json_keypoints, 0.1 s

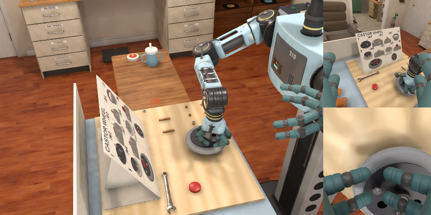R 388 50 64, 0 0 -100, 84 -55 0, 13, tips 19 -15 109, 19 15 109, -19 15 109, -19 -14 109. L 334 346 445, 78 -56 -27, -55 -83 11, 112, tips 19 66 131, 19 -66 131, -19 -66 131, -19 66 131. Base. Camera 721 883 942, -14 -78 -62, -98 21 -4
{"right": {"points": [387.8, 49.7, 184.1, 374.3, 59.0, 64.0, 402.1, 40.6, 64.1], "thumb": [18.6, -14.6, 108.8], "index": [18.6, 14.9, 108.6], "middle": [-18.6, 14.5, 108.9], "ring": [-18.6, -14.3, 109.2]}, "left": {"points": [239.7, 412.6, 478.2, 297.7, 291.4, 452.4, 370.0, 400.5, 438.1], "thumb": [18.6, 66.1, 131.0], "index": [18.6, -66.1, 131.0], "middle": [-18.6, -66.1, 131.0], "ring": [-18.6, 66.2, 131.0]}, "base": [0.0, 0.0, 0.000]}

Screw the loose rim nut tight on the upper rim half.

{"right": {"points": [378.1, 52.4, 184.5, 360.4, 52.6, 64.6, 394.0, 52.4, 64.4], "thumb": [18.6, -14.4, 108.7], "index": [18.6, 15.7, 108.7], "middle": [-18.6, 15.0, 108.8], "ring": [-18.6, -14.6, 108.5]}, "left": {"points": [239.7, 412.6, 478.1, 297.8, 291.4, 452.2, 370.1, 400.5, 438.0]}, "base": [-0.1, 0.0, 0.000]}
